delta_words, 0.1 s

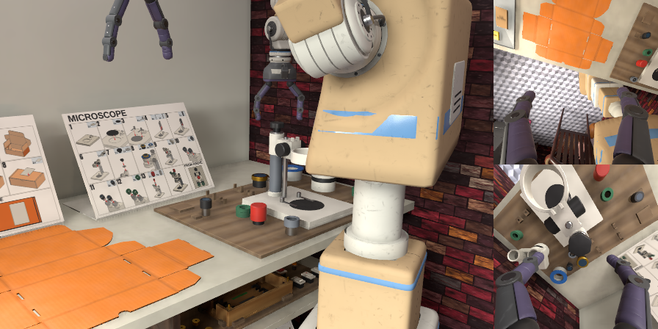R 93 193 1368, 0 100 0, -100 0 -6, 101, tips 0 -59 146, 0 58 147. L -177 13 827, 0 100 0, 47 0 88, 126, tips 0 75 146, 0 -74 147. Base. Camera 452, 0 24 97, 100 -1 0

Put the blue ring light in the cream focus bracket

R right 9 down 21 away 35 ccw 1 open 1t500500500i500501500 L right 0 B500500500
